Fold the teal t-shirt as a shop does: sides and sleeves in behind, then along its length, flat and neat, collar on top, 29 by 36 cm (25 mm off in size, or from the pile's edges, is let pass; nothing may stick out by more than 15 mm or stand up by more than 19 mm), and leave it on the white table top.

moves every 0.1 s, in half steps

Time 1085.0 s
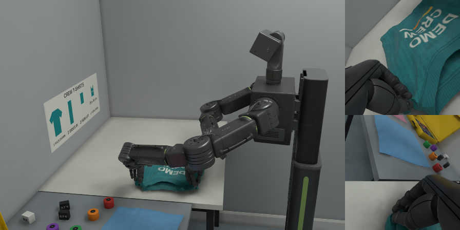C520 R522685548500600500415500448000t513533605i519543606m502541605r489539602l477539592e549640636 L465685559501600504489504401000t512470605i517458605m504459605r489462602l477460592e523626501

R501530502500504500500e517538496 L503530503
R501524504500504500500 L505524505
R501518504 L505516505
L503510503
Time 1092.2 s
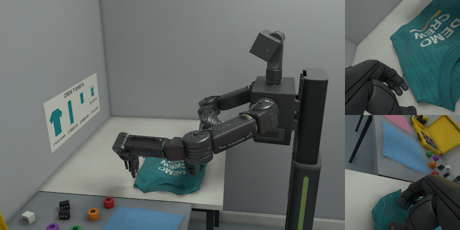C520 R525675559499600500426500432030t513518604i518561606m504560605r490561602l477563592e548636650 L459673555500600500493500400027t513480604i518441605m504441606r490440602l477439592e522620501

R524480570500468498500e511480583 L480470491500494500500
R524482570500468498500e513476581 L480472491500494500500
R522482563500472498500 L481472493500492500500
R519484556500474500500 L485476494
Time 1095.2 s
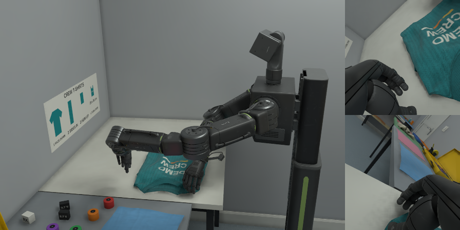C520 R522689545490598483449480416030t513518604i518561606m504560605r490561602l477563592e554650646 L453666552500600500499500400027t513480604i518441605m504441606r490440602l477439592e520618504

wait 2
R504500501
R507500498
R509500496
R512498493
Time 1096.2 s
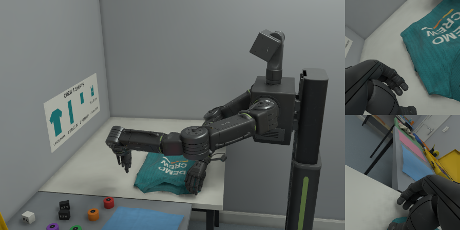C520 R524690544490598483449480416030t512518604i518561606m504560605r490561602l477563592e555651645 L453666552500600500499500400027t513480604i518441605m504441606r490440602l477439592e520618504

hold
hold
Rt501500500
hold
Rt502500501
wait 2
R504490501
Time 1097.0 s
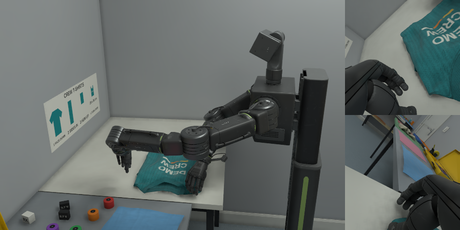C520 R524690543490598483449480416030t512518605i518561606m504560605r490561602l477563592e555652644 L453666552500600500499500400027t513480604i518441605m504441606r490440602l477439592e520618504

R504478501t502499500
R502464500
R502454500t500500499
R504446507505500497500
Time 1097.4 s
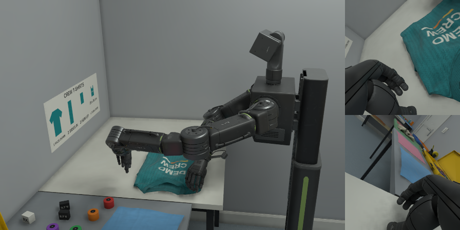C520 R524685543490598483449480416031t514518605i518561606m504560605r490561602l477563592e554650644 L453666552500600500499500400027t513480604i518441605m504441606r490440602l477439592e520618504

R506444516509500496500
R507446532512500493500t499500500
R511450548514500491500
R512458561513500491500
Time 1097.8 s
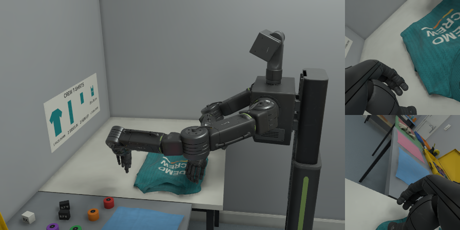C520 R525678546492599488448486416030t513518604i518561606m504560605r490561602l477563592e551644646 L453666552500600500499500400027t513480604i518441605m504441606r490440602l477439592e520618504

R513468565512500493500
R512478561510500494500e494470544
R511486550510500494500e493466539
R509492533e493472527
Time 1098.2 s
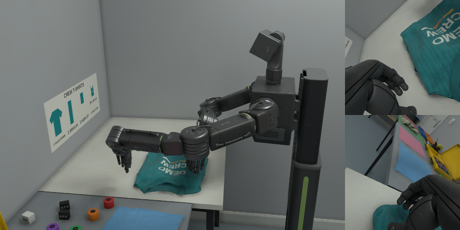C520 R527673557496600494448493415030t513518604i518561606m504560605r490561602l477563592e550640654 L453666552500600500499500400027t513480604i518441605m504441606r490440602l477439592e520618504

Re495482511
hold
hold
hold
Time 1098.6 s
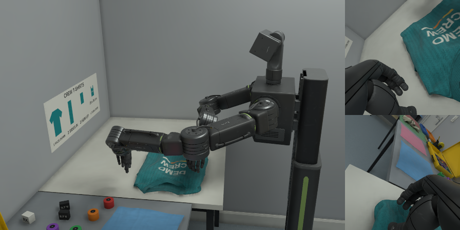C520 R527672559498600496448495415030t513518604i518561606m504560605r490561602l477563592e549637655 L453666552500600500499500400027t513480604i518441605m504441606r490440602l477439592e520618504

R501498513500498500500
R502496525
R504494542500494500500
R505494557500492502500
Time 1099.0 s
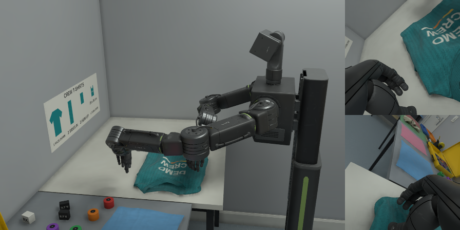C520 R527672562498600496449496414030t513518604i518561606m504560605r490561602l477563592e550637658 L453666552500600500499500400027t513480604i518441605m504441606r490440602l477439592e520618504

R505492573500490500500
R506492588500488500500
R508490596500486500500
R509490599500486500500
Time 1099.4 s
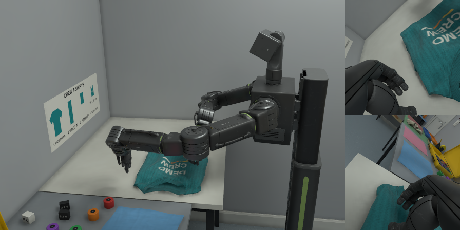C520 R527671575497600496454495411030t513518604i518561606m504560605r490561602l477563592e553636671 L453666552500600500499500400027t513480604i518441605m504441606r490440602l477439592e520618504

R509490599500486500500
R507490598500486500500
R507490590500486500500
R506490580500488500500
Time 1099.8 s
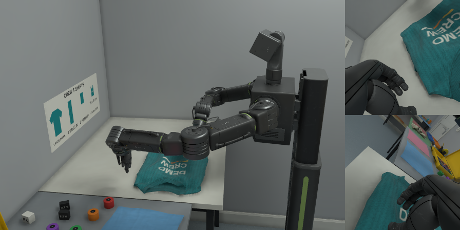C520 R528670588497600495460495408030t513518604i518561606m504560605r490561602l477563592e560634685 L453666552500600500499500400027t513480604i518441605m504441606r490440602l477439592e520618504

R505492565500492498500e532480547
R505494548500494498500
R503496530
R503498515
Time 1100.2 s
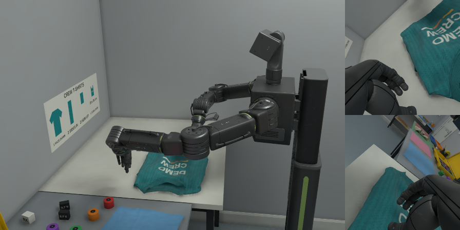C520 R528669598498600495465495407030t513518604i518561606m504560605r490561602l477563592e565631691 L453666552500600500499500400027t513480604i518441605m504441606r490440602l477439592e520618504

hold
hold
hold
R497498530502500500500
R490496559502502500500
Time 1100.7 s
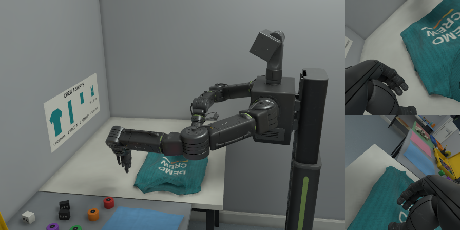C520 R528669600498600495465495406030t513518604i518561606m504560605r490561602l477563592e566631692 L453666552500600500499500400027t513480604i518441605m504441606r490440602l477439592e520618504

R486494583502502499500
R484492591502504499500
R484492593504504499500
R483492595504504499500
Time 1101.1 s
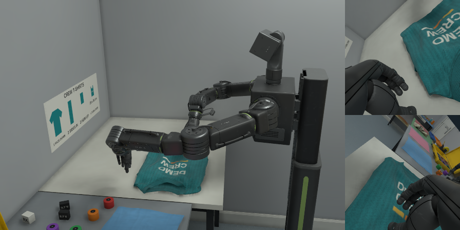C520 R525668612499600497464496407030t513518604i518561606m504560605r490561602l477563592e572629700 L453666552500600500499500400027t513480604i518441605m504441606r490440602l477439592e520618504

R483492595504504499500
R483492595
R484492593504504499500
R485494589
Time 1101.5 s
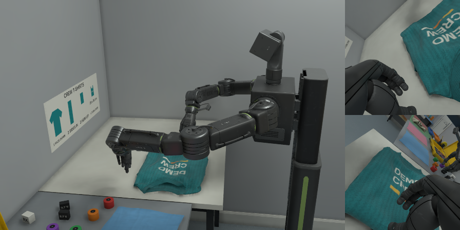C520 R521667629499600499462499407030t513518604i518561606m504560605r490561602l477563592e579627705 L453666552500600500499500400027t513480604i518441605m504441606r490440602l477439592e520618504

R488496565
hold
R499498514
hold
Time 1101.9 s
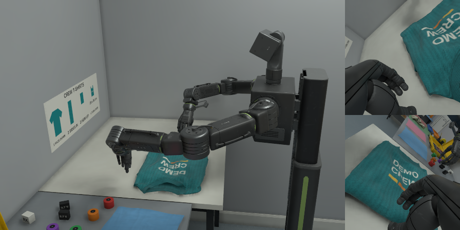C520 R519666637500600500461500408030t513518604i518561606m504560605r490561602l477563592e583626707 L453666552500600500499500400027t513480604i518441605m504441606r490440602l477439592e520618504

hold
R498498508500502500500 L505496495
R491496519500504500500 L509496490
R482496531500506500500 L512494482
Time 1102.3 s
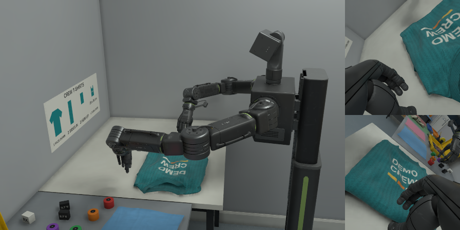C520 R518666638500600500460500408030t513518604i518561606m504560605r490561602l477563592e583626708 L454666551500600500499500400027t513480604i518441605m504441606r490440602l477439592e520618504

R476494541500508500500e500490502 L516494475
R467494554500510500500 L520492468
R462492563500512500500 L521492464
R459492568500512500500 L522492458
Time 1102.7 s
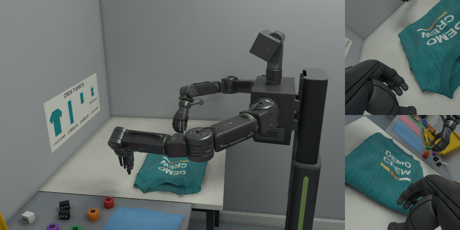C520 R513665647500600500455500411030t513518604i518561606m504560605r490561602l477563592e583625708 L457665546500600500499500400027t513480604i518441605m504441606r490440602l477439592e523617499

R456492570500512500500 L524490459
R459492566502512500500 L523490462
R464492557502512500500 L521492466
R472494547 L517494473
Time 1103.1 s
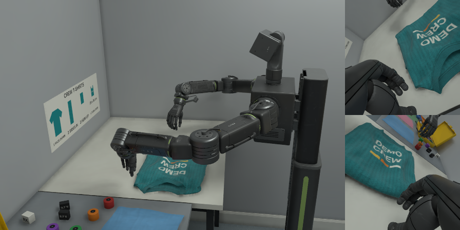C520 R507664656500600500450500413030t513518604i518561606m504560605r490561602l477563592e583624708 L460664541500600500499500400027t513480604i518441605m504441606r490440602l477439592e526617494

R479494536501506502500 L513496479
R489496522500504502500
hold
hold
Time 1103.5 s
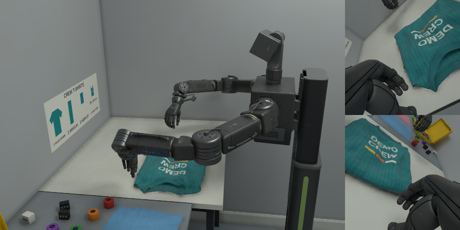C520 R504664660500600500448500415030t513518604i518561606m504560605r490561602l477563592e583624708 L461664538500600500499500400027t513480604i518441605m504441606r490440602l477439592e528617492

hold
hold
Lt504498500i500496500m500499500
Lt523489498i501481500m500490502r499496501l500499500
Lt540471488i503462494m499465501r499482502l498492500
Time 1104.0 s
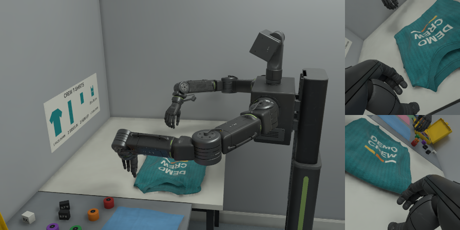C520 R503664660500600500448500415030t513518604i518561606m504560605r490561602l477563592e583624708 L461664538500600500499500400030t525476604i518430606m504435607r489438603l477439592e528617492

Lt540456474i504447480m500449493r497456494l495482497
Lt520448464i503461480m500447482r496446482l492469489
Lt498456466i502478484m501467483r497461482l493470485
Lr499482487l495479486
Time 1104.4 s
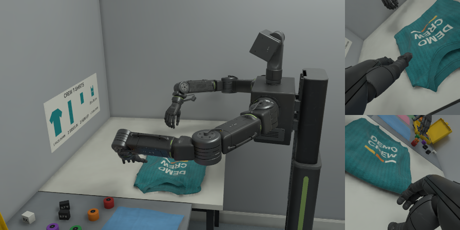C520 R503664660500600500448500415030t513518604i518561606m504560605r490561602l477563592e583624708 L461664538500600500499500400029t559425571i522385587m503381594r486386590l469410583e528617492

Lt490488492i501494494m500493493r500495494l498490492
Lt493496499m500495496r500495495l499495495
L505498505502500500500t496499501m500496497l499496495
L508502516t498499500m500498498
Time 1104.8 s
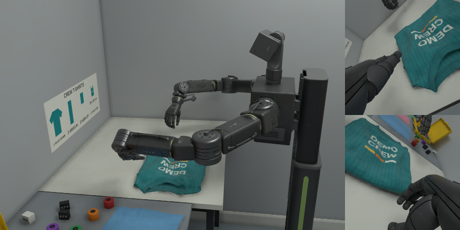C520 R503664660500600500448500415030t513518604i518561606m504560605r490561602l477563592e583624708 L461664539500600500499500400024t547413563i523380581m504373587r485378582l467398573e528617492

L513506532504502501500m500498498r500500499
L517510547506502499500
L521514565508502500500m500499499
L524518580510502500500e491506512
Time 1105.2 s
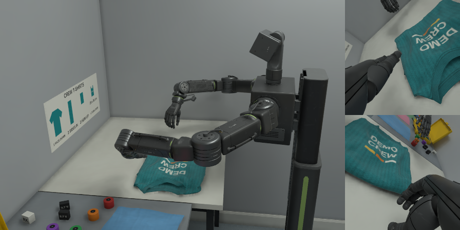C520 R503664660500600500448500415030t513518604i518561606m504560605r490561602l477563592e583624708 L463666547500600503498503400025t547413562i523379581m504371586r485379582l466397571e528618493

L527522591510504500500
L530522596513504499500
L532522598513504499500
L532524598513504499500
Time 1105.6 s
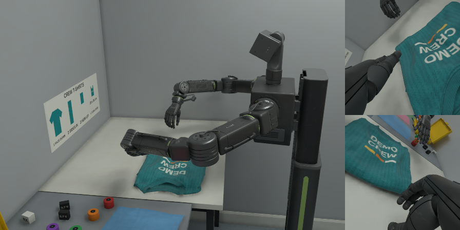C520 R503664660500600500448500415030t513518604i518561606m504560605r490561602l477563592e583624708 L467670562501600509496509401025t547413562i523379581m504371586r485378581l466397571e526620495

L532524598513504499500
L531524600513504499500
L531524600513504499500
L532524598513502499500e480520540
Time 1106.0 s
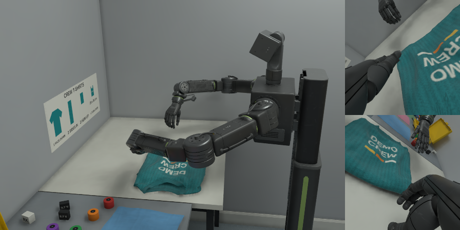C520 R503664660500600500448500415030t513518604i518561606m504560605r490561602l477563592e583624708 L471674578502599516494516401025t547413562i523379581m504371586r485378581l466397571e523623500

L534524599513502499500
L532522598512504501500
L532524598512504501500
L532524598513504499500
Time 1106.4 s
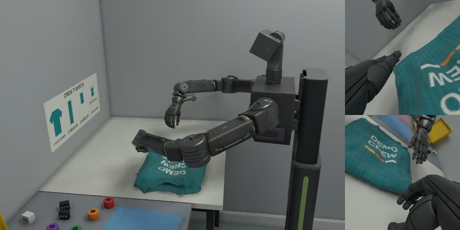C520 R503664660500600500448500415030t513518604i518561606m504560605r490561602l477563592e583624708 L476678594502598522492522403025t547413562i523379581m504371586r485378581l466397571e520627507

L532524598513504499500e482528557
L532524598513504499500e484528560
L529522593512502501500e486526558
L527520585510502500500e488526557
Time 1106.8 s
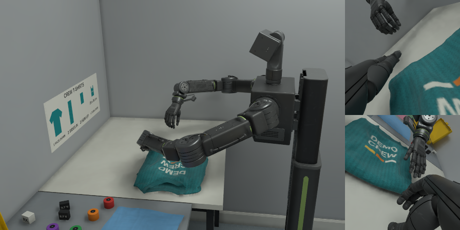C520 R503664660500600500448500415030t513518604i518561606m504560605r490561602l477563592e583624708 L480682610503596528491528405025t547413562i523379581m504371586r485378581l466397571e517631516

L522516571510502500500e492524550
L518514554
L514508536
L509504521504500501500
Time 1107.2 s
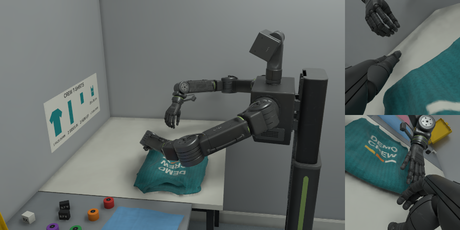C520 R503664660500600500448500415030t513518604i518561606m504560605r490561602l477563592e583624708 L482684619504595531490532406025t547413562i523379581m504371586r485378581l466397571e515634523

hold
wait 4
L500498498
hold
L501498496
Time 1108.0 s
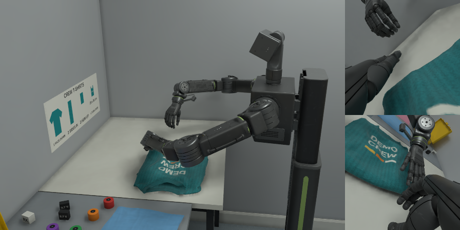C520 R503664660500600500448500415030t513518604i518561606m504560605r490561602l477563592e583624708 L482684620503595532490533406025t547413562i523379581m504371586r485378581l466397571e516635523

hold
hold
hold
L500506500
L500514500
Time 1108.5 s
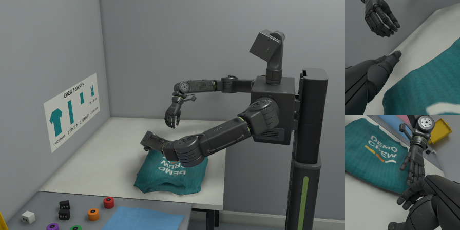C520 R504664660500600500448500415030t513518604i518561606m504560605r490561602l477563592e583624708 L482684620503595532490533406025t547413562i523379581m504371586r485378581l466397571e516635523

L502526500
L502536499
L502548499
L502554499
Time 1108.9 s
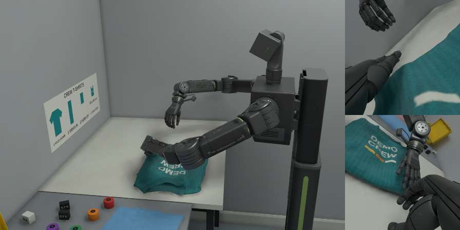C520 R504664660500600500448500415030t513518604i518561606m504560605r490561602l477563592e583624708 L482691620504595532490533406025t547413562i523379581m504371586r485378581l466397571e516638524

L502556499
L502550499
L502540499
L502530499
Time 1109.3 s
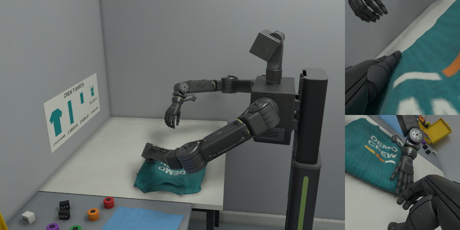C520 R503664660500600500448500415030t513518604i518561606m504560605r490561602l477563592e583624708 L482698620504595533490533406025t547413562i523379581m504371586r485378581l466397571e518643527

L502518499
hold
hold
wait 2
L500496500
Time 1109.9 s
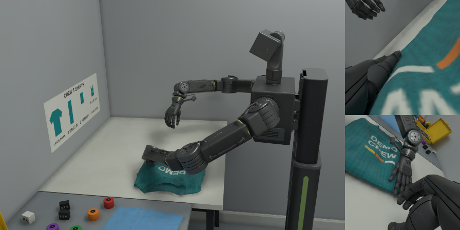C520 R504664660500600500448500415030t513518604i518561606m504560605r490561602l477563592e583624708 L482700620503595533490533406025t547413562i523379581m504371586r485378581l466397571e519645527

L500486500
L502474499e490480498
L503456497
L502442492
